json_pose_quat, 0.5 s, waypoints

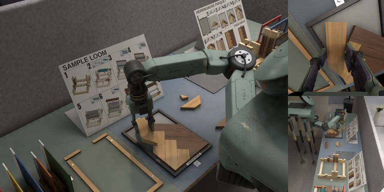R 609 12 895, -9 -8 -99, -43 -90 11, 43. Base. Camera 16 565 1677, 58 -54 -62, -68 -73 0
{"arm": {"position": [0.609, 0.012, 0.895], "rotation": [0.049, 0.974, -0.220, -0.034], "gripper": 0.043}, "base": [0.000, 0.000, 0.000]}

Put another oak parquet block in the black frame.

{"arm": {"position": [0.612, -0.004, 0.885], "rotation": [0.060, 0.922, -0.382, -0.026], "gripper": 0.034}}
